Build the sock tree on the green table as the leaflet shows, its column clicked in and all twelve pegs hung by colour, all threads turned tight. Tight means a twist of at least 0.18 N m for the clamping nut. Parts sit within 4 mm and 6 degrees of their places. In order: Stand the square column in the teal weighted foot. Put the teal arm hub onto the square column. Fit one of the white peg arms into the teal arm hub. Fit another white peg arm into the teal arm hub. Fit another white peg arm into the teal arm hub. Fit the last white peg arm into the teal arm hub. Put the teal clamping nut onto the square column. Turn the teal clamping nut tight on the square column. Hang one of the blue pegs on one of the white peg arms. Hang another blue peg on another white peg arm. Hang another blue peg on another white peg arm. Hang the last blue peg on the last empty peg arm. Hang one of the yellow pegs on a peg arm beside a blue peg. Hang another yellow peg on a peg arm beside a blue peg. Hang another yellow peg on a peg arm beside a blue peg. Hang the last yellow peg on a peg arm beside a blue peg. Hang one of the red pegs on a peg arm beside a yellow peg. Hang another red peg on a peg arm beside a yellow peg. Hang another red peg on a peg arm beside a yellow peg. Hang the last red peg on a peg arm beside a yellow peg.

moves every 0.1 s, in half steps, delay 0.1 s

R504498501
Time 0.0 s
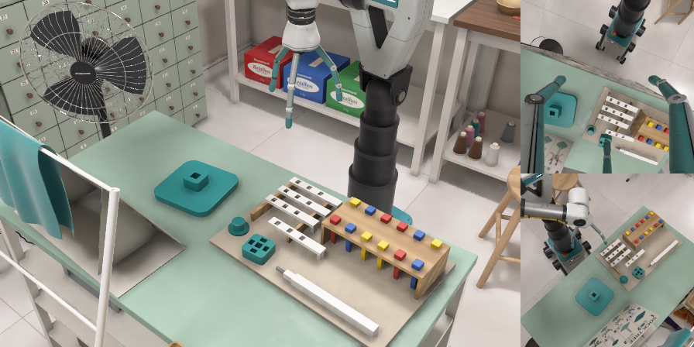C537 R517670539500600500566500425175t500404700i583548700m417548700e492568620

R504494501
R504484501e494494501
R504470501e494482501
R504452501e491468503
R504438499e493458503
R504432499e493454503
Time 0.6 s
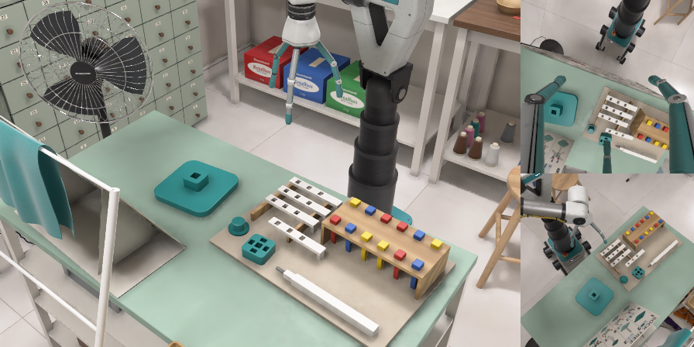C537 R517666539500600500566500425175t500404700i583548700m417548700e491564620

R502432498e493452503
R502436500e493452503
R502440500e494452501
R504442501e494452501
R504442499e492452501
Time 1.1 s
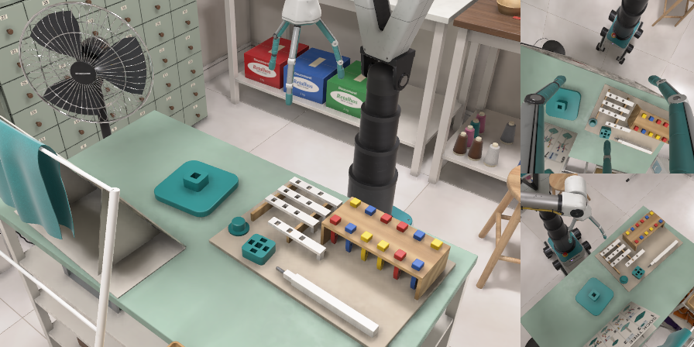C537 R517653539500600500566500425175t500404700i583548700m417548700e490554621

R504442499e492452499
R502442498e492450499
R502442500e492450499
R502438500e492450501
R504440501e490452500
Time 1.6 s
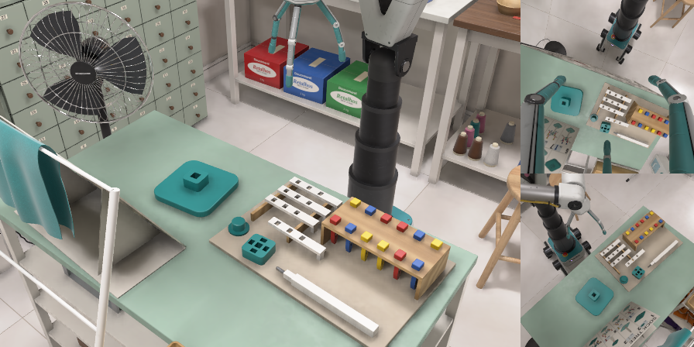C537 R517642539500600500566500425175t500404700i583548700m417548700e489544620

R504440501e490452500
R504446499e488456498
R504454499e487460496
R504470499e485476495
Re488490498
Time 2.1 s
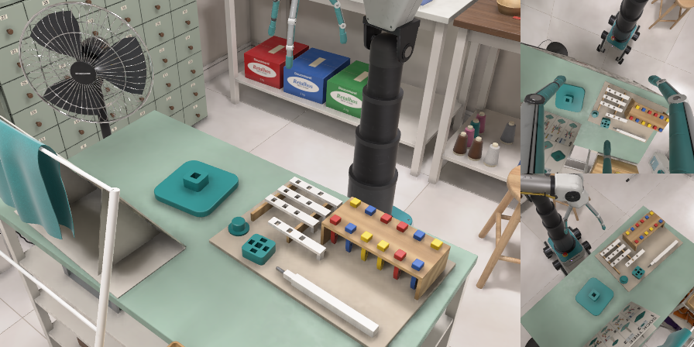C537 R517632539500600500566500425175t500404700i583548700m417548700e487535620

hold
hold
hold
B501503500
B502512500
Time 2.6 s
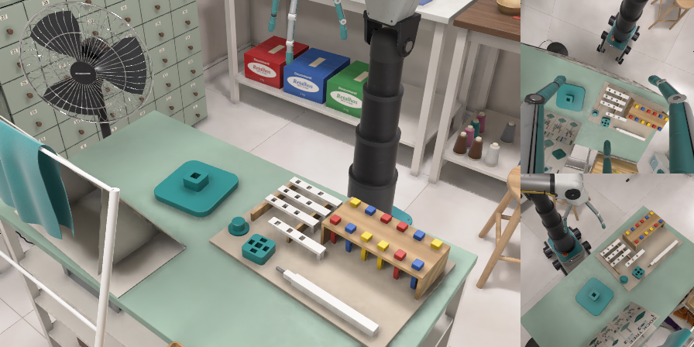C537 R517631539500600500566500425175t500404700i583548700m417548700e487535620

B503526501
R510498491 B505539501
B507550501
B509558501
B509564501
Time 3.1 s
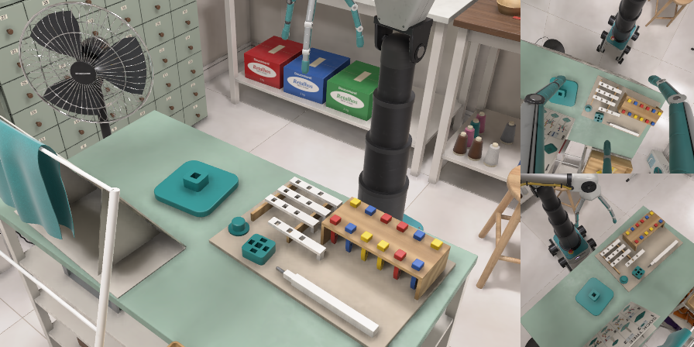C537 R529631521500600500566500425175t500404700i583548700m417548700e500535599

B509566501
B509566502
B509564502
B509559501
B508552501
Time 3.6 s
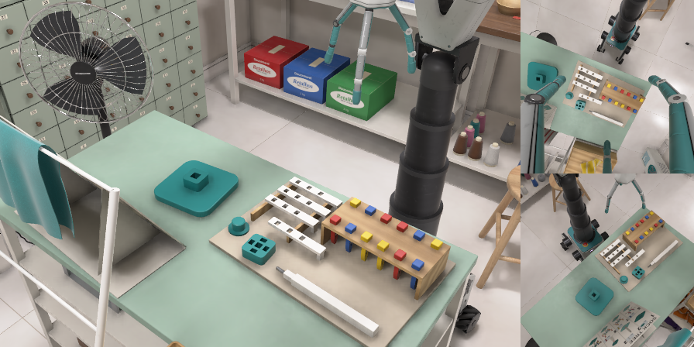C537 R549631492500600500566500425175t500404700i583548700m417548700e517535573

B506542501
B504531501
B503519501
hold
hold
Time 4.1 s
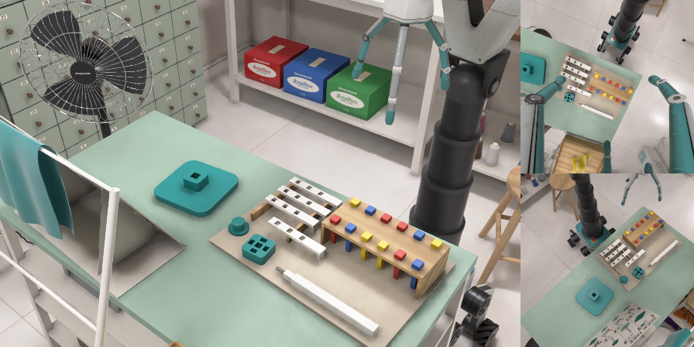C537 R557631479500600500567500425175t500404700i583548700m417548700e524535562

hold
hold
hold
hold
hold
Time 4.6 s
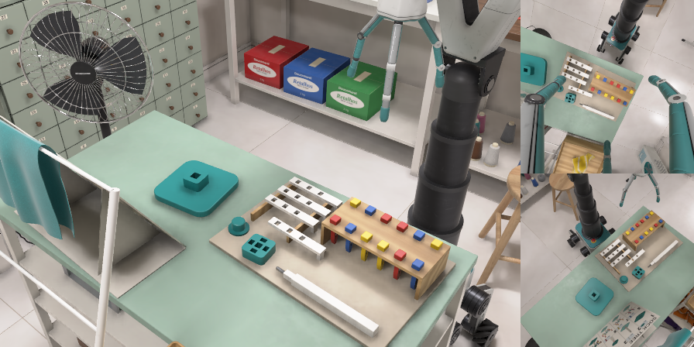C537 R555631481500600500567500425175t500404700i583548700m417548700e525535561

hold
R504498499
hold
hold
R494510487500492500500t500504500i496498500m504498500
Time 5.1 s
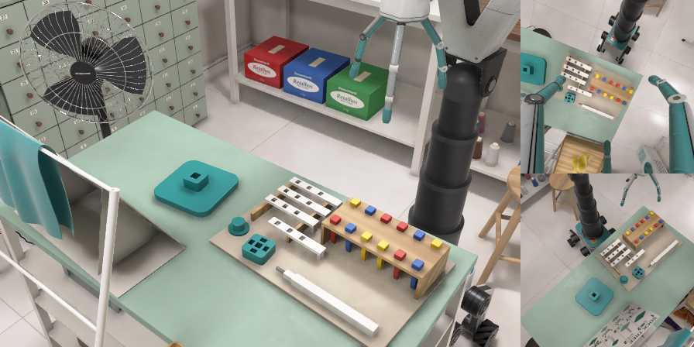C537 R556631480500600500567500425175t500404700i583548700m417548700e525535561

R485526471500482500500t500510500i492495500m508495500
R472560451502462502500t500512500i490494500m510494500
R460594434502446502500t500511500i490495500m510495500
R452620425502428502500t500511500i490495500m510495500
R449632418500418502500t500511500i490495500m509495500
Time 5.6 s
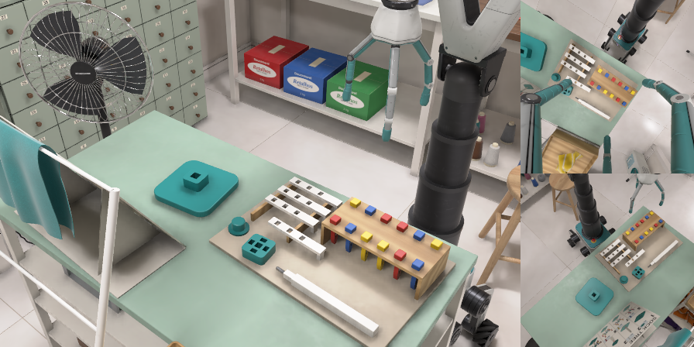C537 R550643472500600501583501444147t500420700i569540700m431540700e522545552

R447638418500410502500t500511500i491494500m509494500
R447640418499404504500t500511500i491494500m509494500
R447640418497402504500t500511500i491494500m510494500
R447640418497400504500t500511500i490494500m510495500
R447640418497400504500t500511500i490495500m510495500
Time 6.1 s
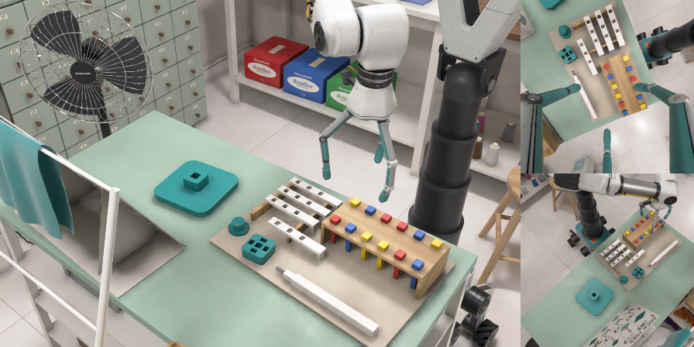C537 R539670456499600501600501503111t500439700i554531700m446531700e520569538

R447642418497402504500t500511500i490495500m510494500
R447642418497406506500t500512500i490494500m510494500
R447640420495412503500t500512500i490494500m510494500
R453630429495424503500t500512500i490494500m510494500
R461618443495440503500t500512500i490494500m510494500
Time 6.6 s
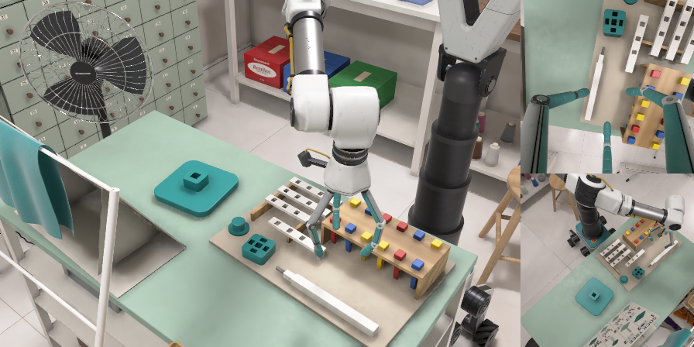C537 R528697440498600499580502560075t500458700i538522700m462522700e527597526

R476596463495460503500t500512500i489494500m511494500
R487572480t500506500i490494500m510494500
R495544491t500505500i495497500m505497500
Rt500504499i497498499m503498499
Rt500512498i489494497m511494497
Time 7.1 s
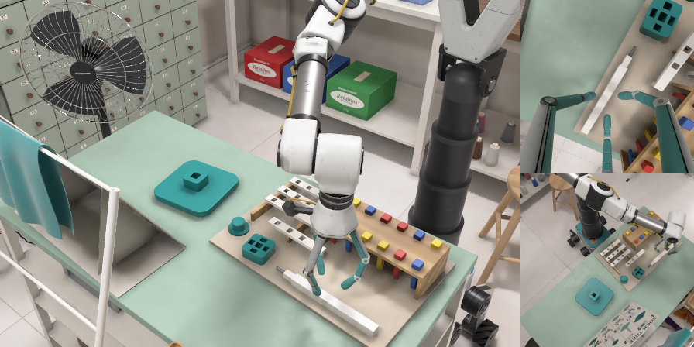C537 R525711435498600497568504573048t500470700i526515700m474515700e534610522

R502500500500500502500t500501500i499500500m501499500
hold
Rt500494501
R504502501t500503500i498498500m502499500
R504528501502500498500t500510500i492495500m509495500
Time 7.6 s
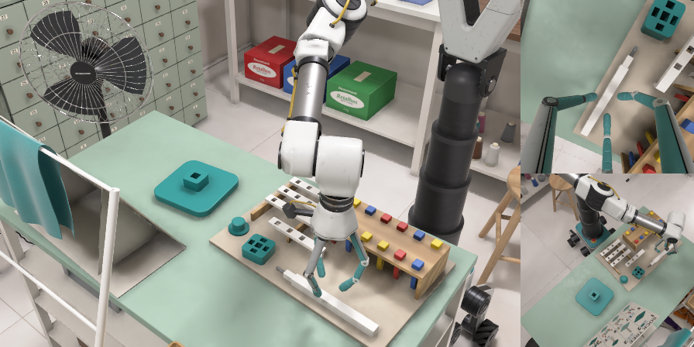C537 R524712435497600497568504573044t500472700i525514700m475514700e534610522

R502554498505500497500t500504499i495497499m506497499
R504558501t500517494i478487492m522487492
R506544501t500503500i498499500m502499500
R504522501t500501502i500500502m500500502
Rt500494503i505503504m495503504
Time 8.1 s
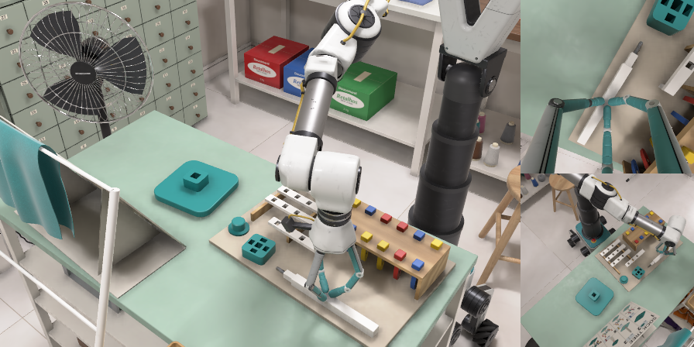C537 R525718435499600499568502573008t500488697i508505695m493505695e542619519

Rt500508498i489493497m511493497
Rt500518493i477487490m522487490
Rt500513495i482490493m517490493
Rt500506499i491497498m509497498
Rt500502500i497500500m504500500
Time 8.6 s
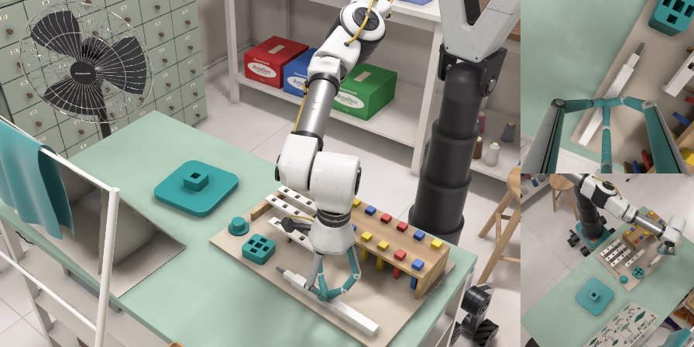C537 R524719434498600498568502573000t500491696i504500694m496500694e543620519

Rt500499502i500502502m500502502
Rt500497502i502504503m498504503
R507514507i504505503m495505503
R503498509500498498500t500496502i505505503m494506503
R498478510496496499500i506506503m493506503
R490462512490492498500t500496502i506506503
R480444513482490497500t500497501m495504502
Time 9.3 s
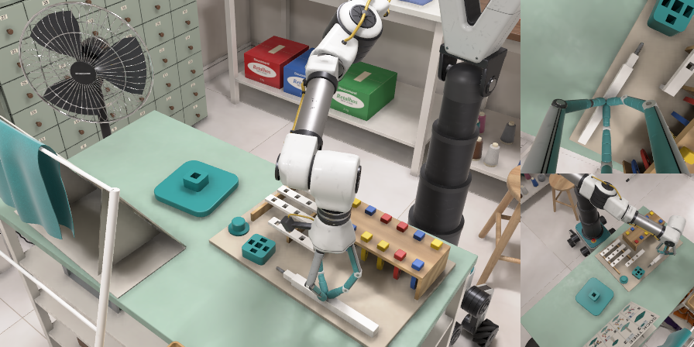C537 R524718435499600498567503574009t500487698i509504697m491504697e537616522

R475432518476486496500t500496501i505503502m495503502
R470426523472482495500e391426579
R462422534466478494500e386426598
R456420545461474493500e381436628
R450424569457470493500
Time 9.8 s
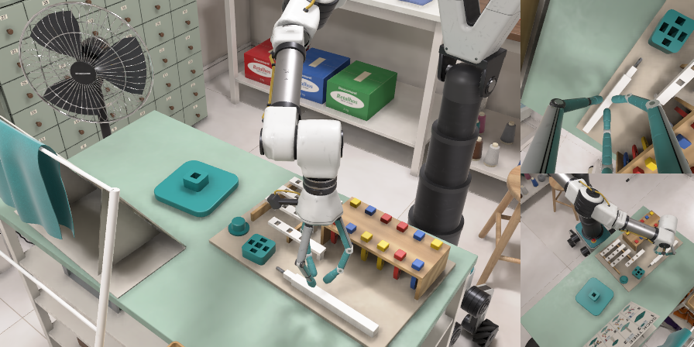C537 R518705437502598481559514579021t500483699i514508700m485508699e515601538

R446434592453466492500
R439452620454462496500
R432468639455460505500
R424482651461462516500
R417492656465464525500
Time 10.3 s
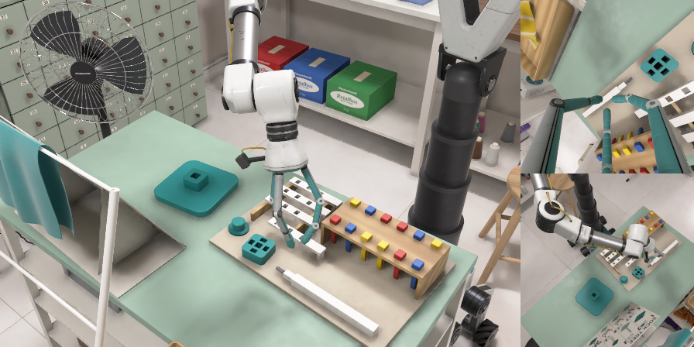C537 R506695455511588454540538583021t500483699i514508700m485508700e494599577

R409494655472466536500
R402492650474468546500e490510689
R395484641476470557500e503498675
R390478636477470563500e514496667
R385468629480470572500
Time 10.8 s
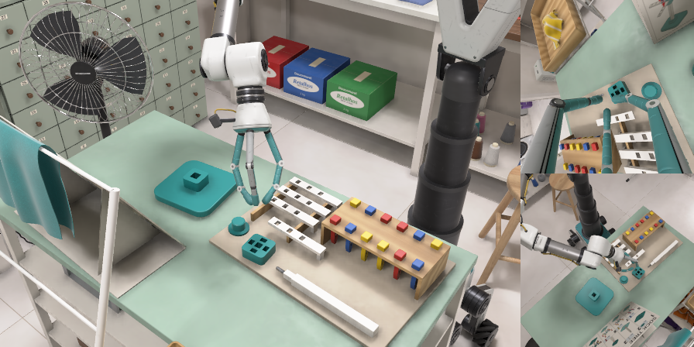C537 R486693483499579439508561579021t500483699i514508700m485508700e492600613

R384462624479470578500
R385458615480472582500
R391458607480474584500
R405458592483478578500
R418462579483482574500
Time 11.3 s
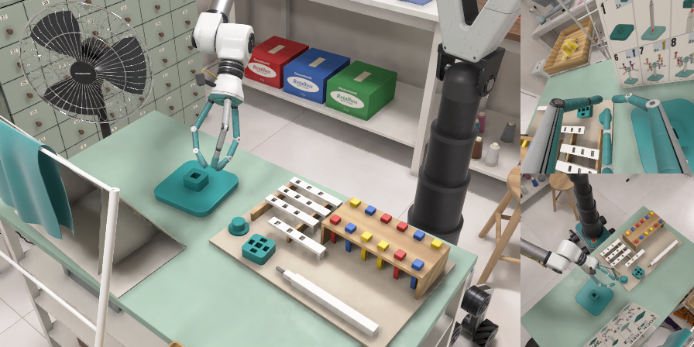C537 R461685506475563427461563567021t500483699i515508700m485508700e499600639

R432466566486484569500
R443470559487486567500e536536565
R459476550488488559500e537546557
R470482544489492551500e533548546
R478484537490494545500e525534533
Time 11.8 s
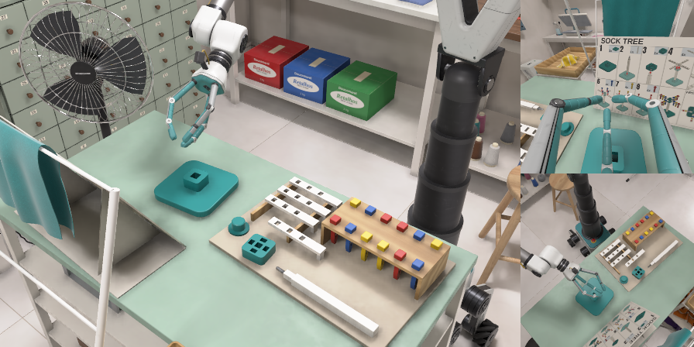C537 R447678518460541418430544556021t500483699i515508700m485508700e506607652

R480486533491496543500e518522523
R488490533488496549500
R498494538487498555500
R513504541486500559500
R530512540488502559500
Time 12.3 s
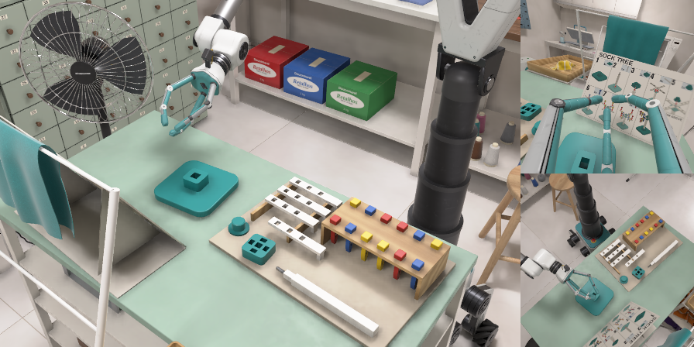C537 R443675524453522415418524552021t500483699i515508700m485508700e509612656

R547522532489504553500
R557528526491506543500
R550534519493506529500
R535536510497506518500
R517532505
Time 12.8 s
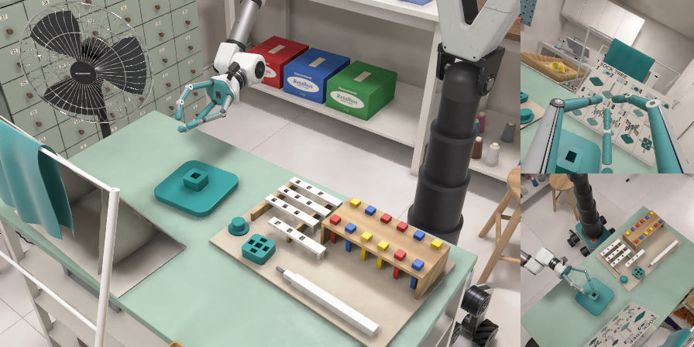C537 R450678530447502415415502553021t500483699i515508700m485508700e511619655

R508522501499502504500
hold
R504504499
hold
R504498499
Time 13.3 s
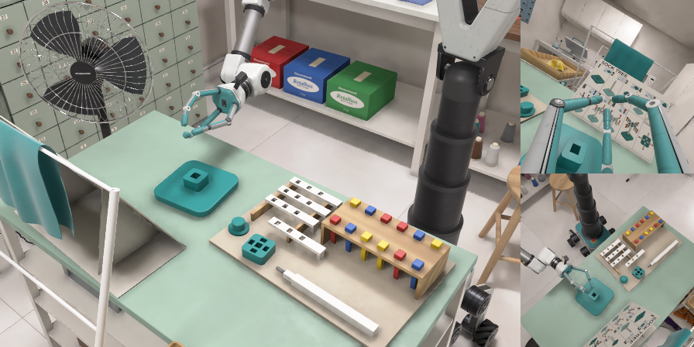C537 R451682531446500416416500554021t500483699i515508700m485508700e511621654

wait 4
R506494499
R508494499
hold
hold
R504496499
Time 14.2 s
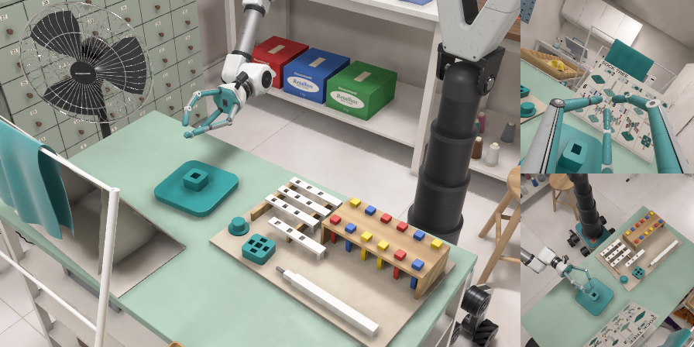C537 R452682530446500416416500554021t500483699i515508700m485508700e511621654

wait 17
R509474485496502485500t500496500i503502500m497502500
R515452470495504469500t500491500i508505500m492505500
R523436447492504452500t500488500i510506500m490506500
R532436430490504441500t500492500
R539450415488504439500i504502500e488492486
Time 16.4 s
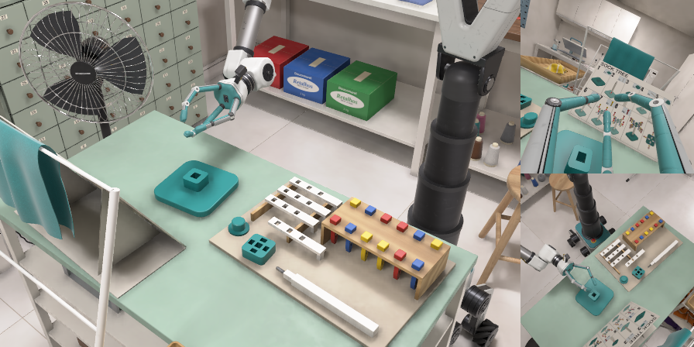C537 R453676526445506417418515555041t500472699i523514700m477513700e511618656

R542464408488504439500
R543480402489504443500
R543490400489502447500
R544500396490502450500
R545506392490504450500
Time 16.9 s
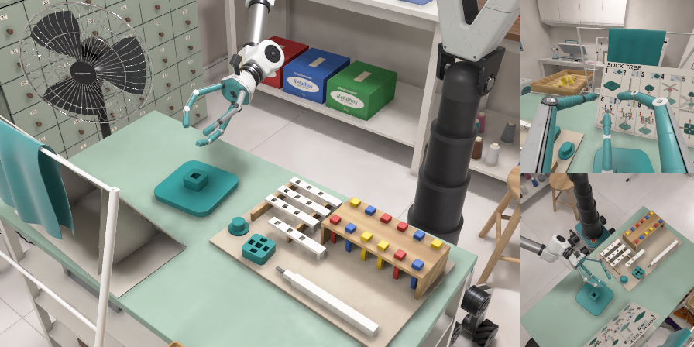C537 R460672508448521417432549555046t500471699i525515700m475514700e507621648

R548514384493504448500
R553520379493506446500
R557524368493506444500
R562530358496506442500e468526377
R570532350498506441500
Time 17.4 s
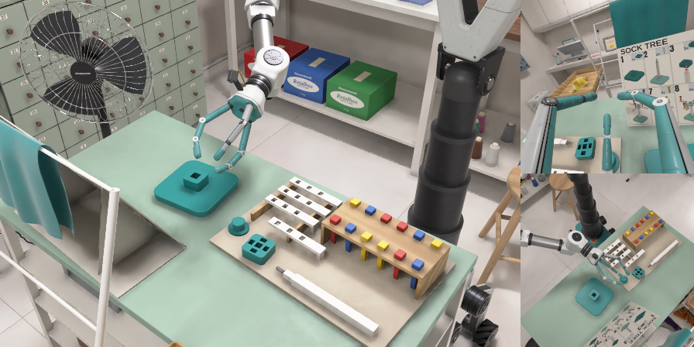C537 R470677485456533417455572553046t500471699i525515700m475514700e501629629

R575534346502508441500
R579534347506510442500
R580530353509512445500
R580526363513512447500
R580520376517514450500
